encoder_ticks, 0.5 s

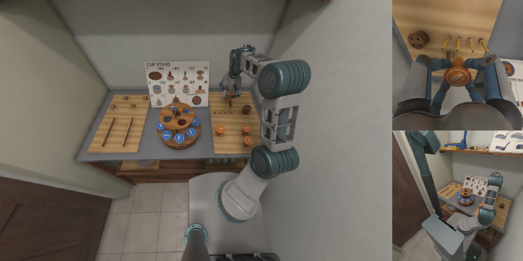R joints 46 -58 27 86 11 54 -46, 654 -58 163, 22 -6 -97, 65 75 10, 48, tips 0 -34 157, 35 0 157, 0 33 157, -34 0 157. Torso joints 591. Base. Camera 10 162 730, 54 -1 -84, -2 -100 0
2567,1390,2357,3032,2170,2666,1527,48,0,-34,157,35,0,157,0,33,157,-34,0,157,591,0,0,2048

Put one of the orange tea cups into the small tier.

2506,1287,2219,3103,2214,2739,1548,33,0,-31,156,29,0,155,0,29,155,-31,0,156,591,0,0,2048
